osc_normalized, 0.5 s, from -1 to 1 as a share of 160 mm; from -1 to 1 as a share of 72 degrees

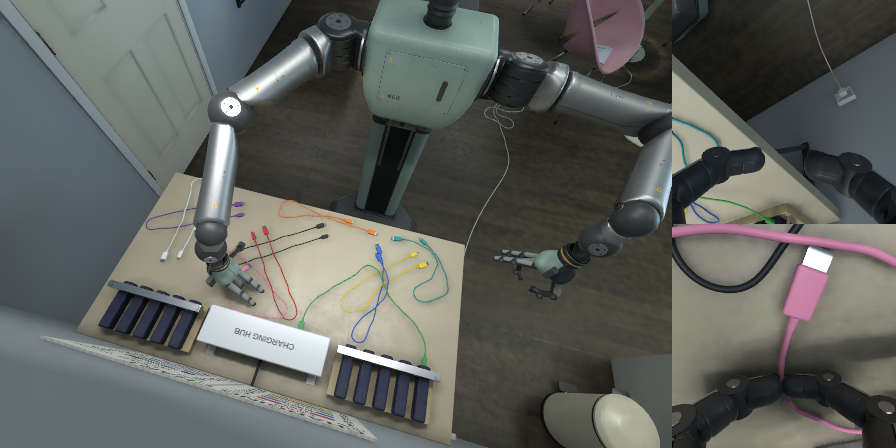R 662 -405 0, 11 -1 -99, 19 98 2, 0, tips 0 -10 129, 23 103 129, 0 6 131, -23 103 129. L 464 440 138, 20 -15 -97, 63 78 0, 25, tips 0 23 129, 23 -103 129, 0 -20 131, -23 -103 129. Base. Camera 858 -48 966, -46 -8 -89, -26 96 5

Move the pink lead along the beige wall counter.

[0.001, 0.003, 0.080, 0.000, 0.000, 0.000, 1.00, 0.000, 0.022, -0.013, 0.000, -0.048, 0.040, 0.000, -0.037, -0.026, 0.000, -0.063, 0.050, 0.002, 0.000, -0.001, 0.000, 0.000, 0.000, 0.60, 0.000, 0.000, 0.000, 0.000, 0.000, 0.000, 0.000, 0.000, 0.000, 0.000, 0.000, 0.000, 0.000, 0.000, 0.000]
